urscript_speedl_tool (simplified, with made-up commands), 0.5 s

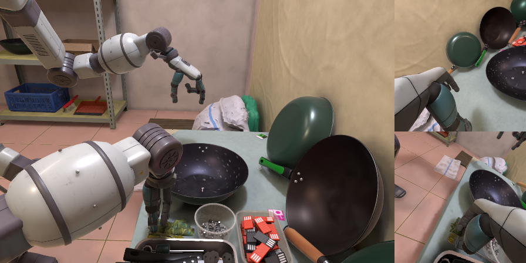R -92 519 510, -5 95 -31, 13 31 94, 17, tips 22 40 153, 30 77 154, 6 76 154. L -26 355 1005, 0 100 1, -100 0 6, 57, tips 21 -5 153, 21 -110 154, 9 -54 92. Camera 575, 1 44 90, 100 -3 0

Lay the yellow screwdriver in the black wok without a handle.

right: speedl(in_tool([0.002, 0.003, 0.048, 0.00, 0.00, 0.00]), a=5)
right: rq_move(219)
right: set_thumb([0.000, 0.000, 0.000])
right: set_index([0.000, 0.000, 0.000])
right: set_middle([0.000, 0.000, 0.000])
left: speedl(in_tool([0.000, 0.000, 0.000, 0.00, 0.00, 0.00]), a=5)
left: rq_move(134)
left: set_thumb([0.000, 0.000, 0.000])
left: set_index([0.000, 0.000, 0.000])
left: set_middle([0.000, 0.000, 0.000])
